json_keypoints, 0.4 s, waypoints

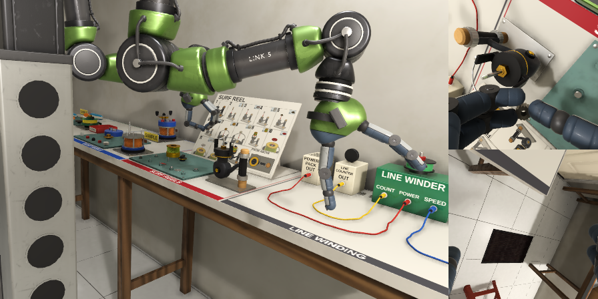R 235 -555 185, 19 -55 -82, 46 -68 56, 126, tips 0 -75 146, 12 74 147, -12 74 147. L 457 65 159, 21 -41 -89, -40 79 -46, 6, tips 0 13 130, 12 -7 130, -12 -12 131. Base. Camera -327 -747 338, 72 67 -21, 69 -72 7
{"right": {"points": [212.8, -489.1, 282.9, 201.3, -504.8, 143.8, 268.9, -604.7, 226.1], "thumb": [0.0, -74.9, 145.6], "index": [11.5, 73.7, 146.7], "middle": [-11.5, 73.7, 146.7]}, "left": {"points": [432.4, 115.2, 265.2, 452.3, 75.7, 152.9, 462.6, 55.3, 164.9], "thumb": [0.0, 13.4, 129.6], "index": [11.5, -7.0, 130.1], "middle": [-11.5, -11.9, 130.9]}, "base": [0.0, 0.0, 0.000]}

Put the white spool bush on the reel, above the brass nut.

{"right": {"points": [212.7, -489.3, 282.8, 201.2, -505.0, 143.6, 268.8, -604.9, 226.0], "index": [11.5, 73.6, 146.8], "middle": [-11.5, 73.6, 146.8]}, "left": {"points": [468.6, 87.6, 285.5, 465.1, 60.0, 168.3, 462.7, 39.1, 175.3], "thumb": [0.0, 11.4, 128.7], "index": [11.5, -7.0, 130.0], "middle": [-11.5, -8.2, 129.0]}, "base": [0.0, 0.2, 0.000]}
